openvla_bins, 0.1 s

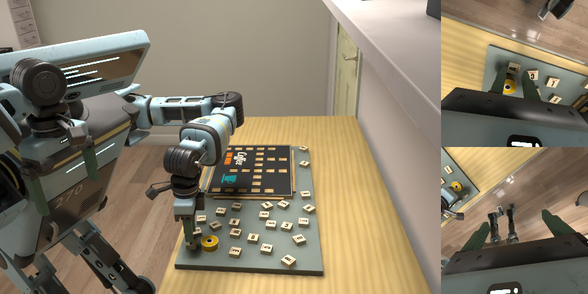R -279 81 727, 7 90 44, -47 42 -78, 110. L -79 223 1028, 6 90 42, 7 -43 90, 32. Base. Camera 1505, -7 -90 -44

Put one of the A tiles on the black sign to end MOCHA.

128 128 128 128 128 128 255 128 130 128 128 131 129 74 128 128 128
